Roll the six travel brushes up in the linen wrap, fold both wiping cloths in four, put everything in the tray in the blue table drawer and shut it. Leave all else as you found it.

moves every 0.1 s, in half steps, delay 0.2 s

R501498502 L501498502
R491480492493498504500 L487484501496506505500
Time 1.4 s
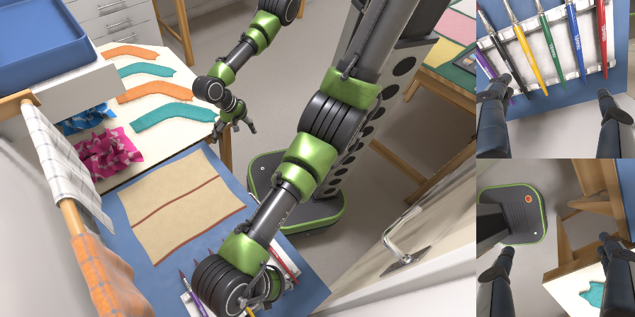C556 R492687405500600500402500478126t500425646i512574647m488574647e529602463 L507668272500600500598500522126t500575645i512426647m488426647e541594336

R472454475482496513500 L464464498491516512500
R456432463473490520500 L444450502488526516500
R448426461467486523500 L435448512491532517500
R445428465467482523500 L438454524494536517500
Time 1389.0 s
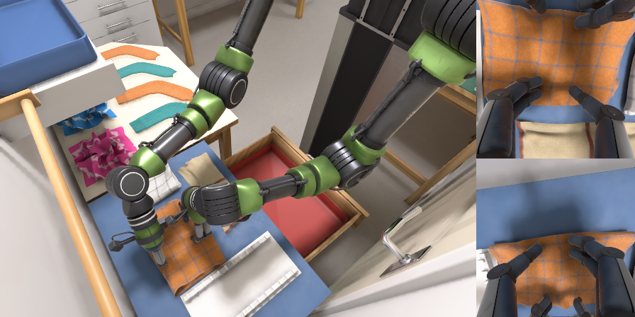C556 R440679300489599488442504582040t500471646i512528647m488528647e487618391 L463679316476596487442497581041t500529646i512472647m488472647e565642344

R500500503503498500500 L503502500
R500500503506498499500 L503502500496500495500
R500502500508500499500 L501502498496500492500
R500502500509500497500 L501504498495500489500
R502504501509500497500 L501506498498500489500
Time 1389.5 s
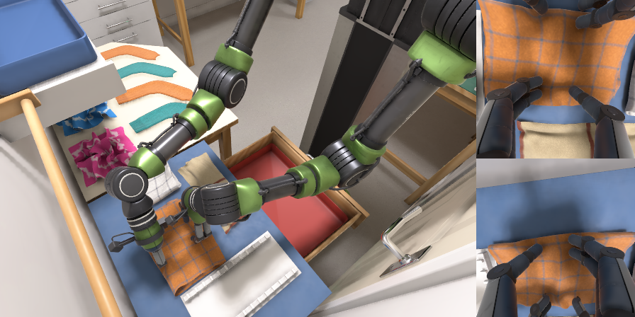C556 R440679300489599489442503581040t500471646i512528647m488528647e487617390 L463679316477596486442498581041t500529646i512472647m488472647e564642344

R502508501508500496500 L501510498497500491500
R503512502507500497500 L503510500497500493500
R502512501 L502512501
R502514501 L502514501
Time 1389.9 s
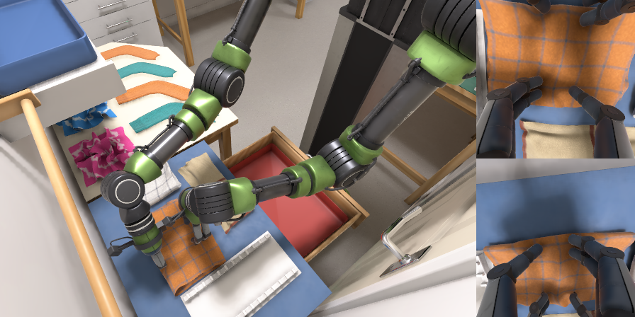C556 R440680300491599495442499581040t500471646i512528647m488528647e485612387 L463680315483597484442503581041t500529646i512472647m488472647e562641343

R502510501 L502512501
R502506501 L502508501
R500506503 L502508501
hold
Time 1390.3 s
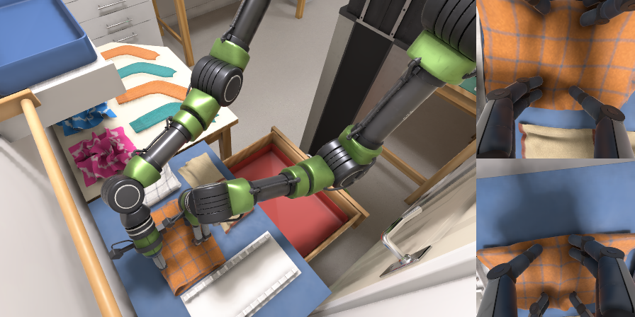C556 R440683299492600496442498581040t500471646i512528647m488528647e484610385 L464682315485597483442505581040t500529645i512472647m488472646e561641343

hold
Rt500504500i500496500m500496500 Lt500496500i500505499m500504500
Rt500505500i500495500m500495500
Rt500505500i500495500 Lt500496500i500505500
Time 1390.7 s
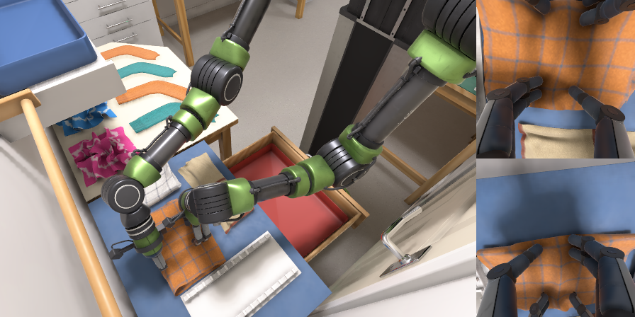C556 R440683299492600496442498581039t500472646i512527647m488527646e484609385 L464682315484597483442505581039t500528645i512473647m488472646e561641343

Rt500505500i500495500m500495500 Lt500496500i500504500m500504500
Rt500505500i500495500m500496500 Lt500496500i500504500
Rt500505500i500495500m500496500 Lt500496500i500504500m500504500
Rt500505500i500495500m500496500 Lt500496500i500504500
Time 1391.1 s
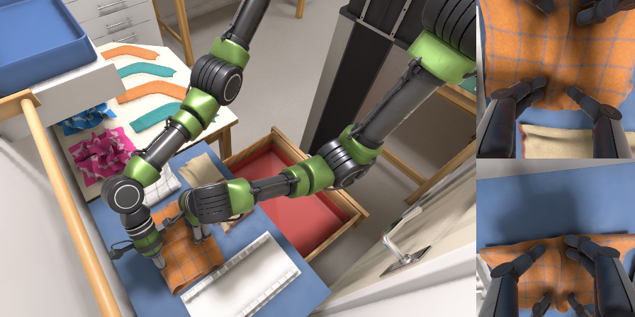C556 R440683299492600496442498581029t500477645i512522647m488523646e483609385 L464683315485597483442505581031t500524645i512478646m488474646e561641343

Rt500505500i500495500m500496500 Lt500496501i500504501m500504501
Rt500505500i500495500m500496500 Lt500496501i500504501
Rt500505500i500495500m500496500 Lt500496500i500505500m500498501
Rt500505500i500495500m500496500 Lt500495500i500506500
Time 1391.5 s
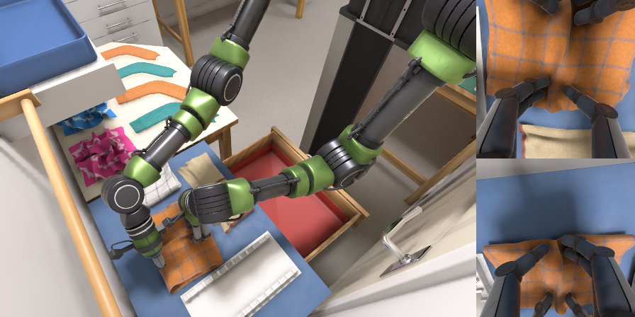C556 R440683299492600496442498581019t500482645i512516647m488520646e484609385 L464683315485597483442505581023t500519645i512482647m488477646e561641343

Rt500505500i500495500m500496500 Lt500495500i500506499
Rt500505500i500494500m500496500 Lt500495500i500506500
Rt500505500i500494500m500496500 Lt500495500i500506500
Rt500505500i500494500m500496501 Lt500495500i500506500
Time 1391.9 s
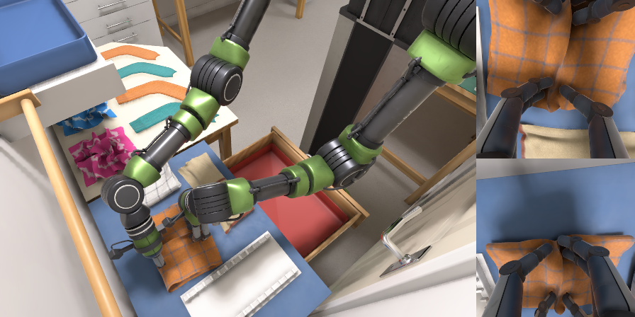C556 R440683299492600496442498581009t500487646i512510647m488516646e484609385 L463683315485597483442505581014t500513646i512488647m488476646e561641343

Rt500500499i500493499m500495500 Lt500495500i500507499
Rt500500499i500495499m500495500 Lt500494500i500508499
Ri500498498m500494499 Lt500494500i500503499
Ri500499499m500494500 Lt500495499
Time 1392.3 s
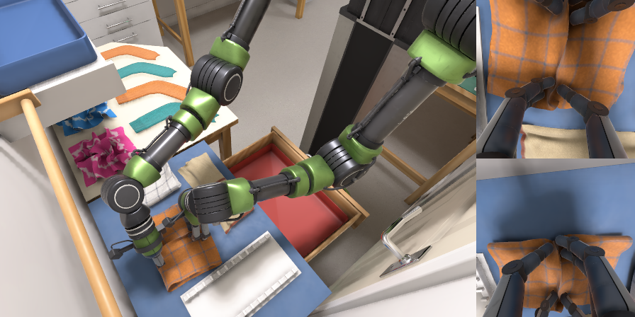C556 R440683299491600496442498581006t500487646i512508648m488514647e484609385 L463682315485597483442505581010t500510646i512491648m488476646e561641343

Lt500493497i500508497m500504500
Rt500503499i500497499m500498499 Lt500489494i500513495m500508498
Rt500508497i500492497m500495498 Lt500486492i500516493m500511497
Rt500513494i500489495m500492496 Lt500487493i500515494
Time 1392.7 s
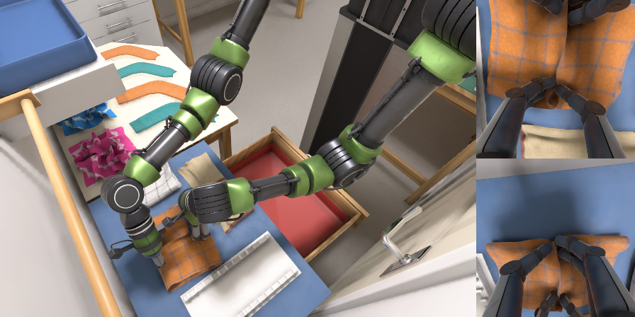C556 R440683299491600496442498581006t500487646i512508647m488510647e483609385 L463682315484597483442505581006t500507646i512491648m488477646e561641343

Rt500514494i500488495m500491496 Li500514494
hold
hold
R502504504
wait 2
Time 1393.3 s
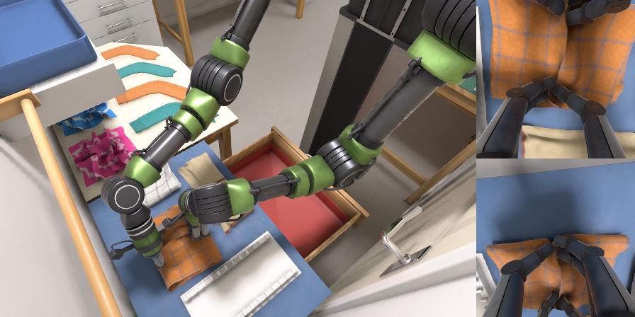C556 R440683299492600496442498581000t500490644i512506647m488508645e484609385 L463683315484597483442505581000t500504644i512492647m488484644e561641343

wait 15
R500502503 L503502502
R500498503 L503500502
L503498502m500502500
R502496504
L503498502t500490495
hold
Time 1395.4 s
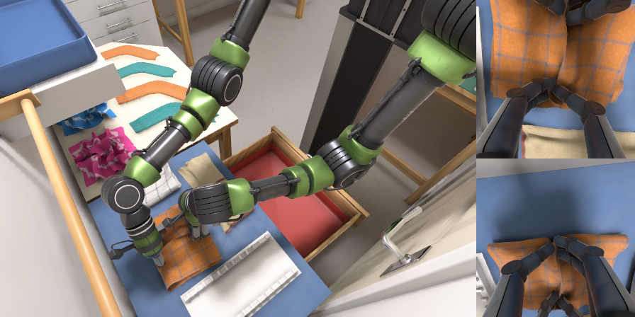C556 R440683299492600496442498581000t500491644i512506647m488508645e484610385 L463682315485597483442505581000t500504644i512492647m488485644e561641343

R502496501 L502498501
R502494501 L502498501
R500492500 L502494501m500502499
R500492503 L502492501t500493497i500511496m500499500
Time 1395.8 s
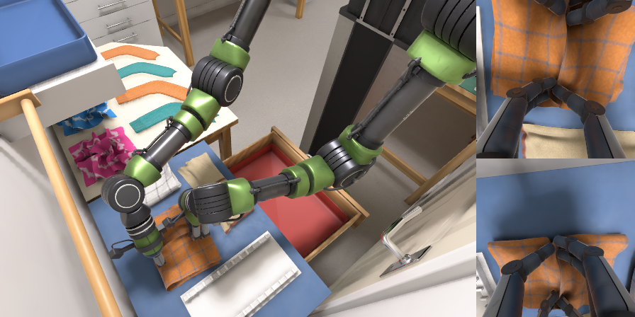C556 R440682300492600496442498581000t500491644i512505647m488508645e484610385 L464682315485597483442505581000t500504644i512492647m488485645e561641343

R500488503 L500488503t500497499i500508497m500496501
R502484504 L500484503
R502480501 L500480503
R502478501 L502478501
